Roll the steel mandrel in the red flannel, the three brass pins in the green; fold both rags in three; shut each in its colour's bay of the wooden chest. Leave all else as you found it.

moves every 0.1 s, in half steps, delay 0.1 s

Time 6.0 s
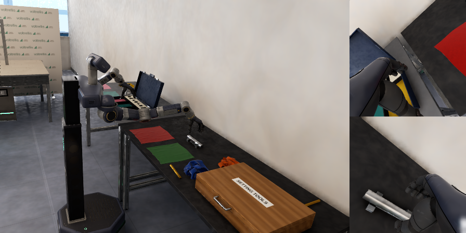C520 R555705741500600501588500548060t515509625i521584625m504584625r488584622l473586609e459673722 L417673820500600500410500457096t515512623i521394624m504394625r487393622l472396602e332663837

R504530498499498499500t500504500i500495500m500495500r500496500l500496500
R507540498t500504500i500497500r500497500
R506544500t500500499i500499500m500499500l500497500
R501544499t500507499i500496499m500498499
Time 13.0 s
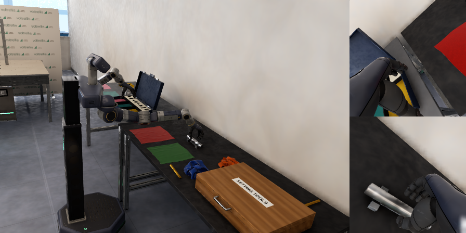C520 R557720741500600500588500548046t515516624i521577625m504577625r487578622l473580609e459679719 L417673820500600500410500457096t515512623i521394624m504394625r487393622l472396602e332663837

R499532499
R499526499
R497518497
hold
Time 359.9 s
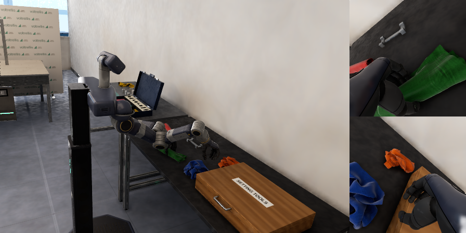C520 R564691616500600500586500550026t515526624i521567625m504567625r488567622l472570609e492680638 L511728694500600500429500430043t515489625i521431626m504431626r487433621l472435609e436696727

L499500501i500506500m500506500r500505500l500505500
Li500507500m500507499r500505500l500504500
Li500508500m500508499r500505500l500504500
Li500509499m500508499r500505500l500504500
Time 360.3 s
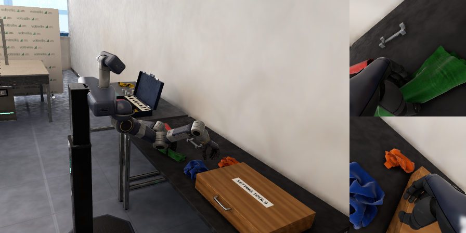C520 R564691617500600500586500551026t515526624i521567625m504567625r488567622l472570609e492680638 L511728694500600501429500430042t515491625i521435626m504435626r487438622l472441609e436696727

Li500505499m500503499r500506500l500501500
Lt501486499i499509497m500504498r500506500
Lt501478498i499511496m500506497
Lt502473496i499514495m500507497r501505498
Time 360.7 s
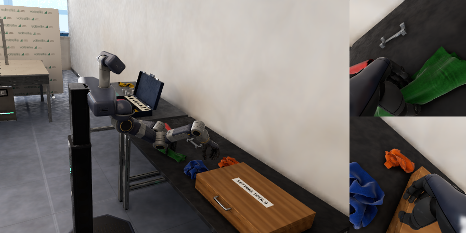C520 R564691617500600500586500550026t515526624i521567625m504567625r488567622l472570609e492680638 L511727694500600501429501430040t515493625i521438626m504438626r487441623l472443609e436695727

Lr501506498l500501500
Lt501473496l500502500
Lt501479498i500510498m500504499r500503499
Lt500486499i500507499m500503500l500502500
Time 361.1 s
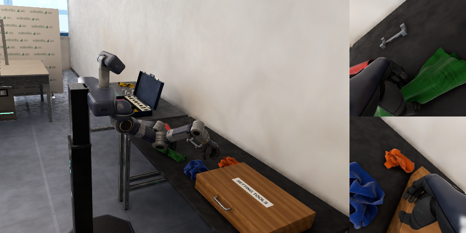C520 R564691616500600500586500551026t515526624i521567625m504567625r488567622l472570609e492680638 L511726694500600501429501430034t515489624i521440625m504440625r487443622l472444609e436695727

hold
Lm501503499l500502500
Lt501485499i500508498m501504499
hold
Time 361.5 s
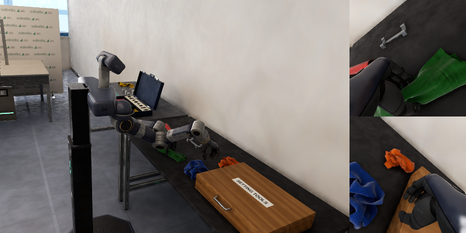C520 R564691617500600500586500551026t515526624i521567625m504567625r488567622l472570609e492680638 L511726694500600501429501430034t515490624i521440626m504441625r487444622l472446609e436695728

hold
hold
hold
hold
hold
L494512498
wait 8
L499500501500500500500
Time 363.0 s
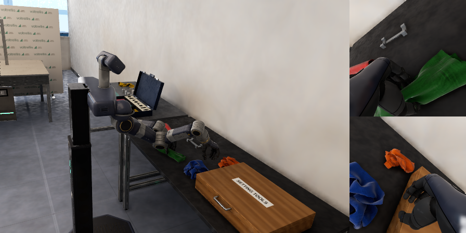C520 R564691616500600500586500550026t515526624i521567625m504567625r488567622l472570609e492680638 L511726695501600501429501430034t515490624i522441626m504441626r487444622l472447609e436695728

hold
Lt500485499l500501500
Li499507498m500504499
L497500500t500486499
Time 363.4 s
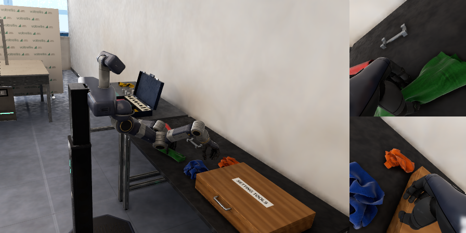C520 R564691616500600500586500550026t515526624i521567625m504567625r488567622l472570609e492680638 L512726695500600500429501430030t515487625i522442626m504442626r487445621l472447609e437695728

Li499508498l501501500
Lt501486499m500505499l501502500
Li499508498
L497502500t501486499i499509498m500505499l500502500
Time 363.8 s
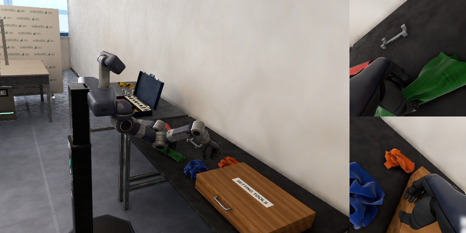C520 R564691616500600500586500550026t515526624i521567625m504567625r488567622l472570609e492680638 L512725695500600500429501430027t515485625i521443626m504443626r487445621l473449609e437695728

Lt501488499i500506499m500502499r500498500l499499501
Lt500496499i500492500m499490500r500487502l497488503
Lt500506499i500479500m500476500r500475501l497473503
Lt500510500i500472499m500471500r500472500l500465499
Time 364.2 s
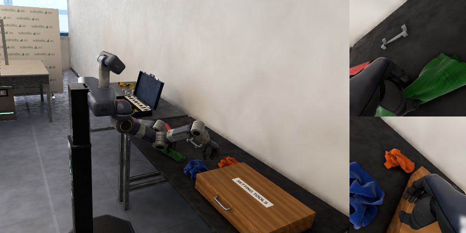C520 R564691616500600500586500550026t515526624i521567625m504567625r488567622l472570609e492680638 L511725695500600500429501430029t515483625i521441627m504439626r487438623l470443611e437695728

Lt500511500i500477499r500482499l503476498
Lt500509500i500486499m500489499r500489499l503487497
Lt500504499l502494498
R497498500 Lt500500499i500498499
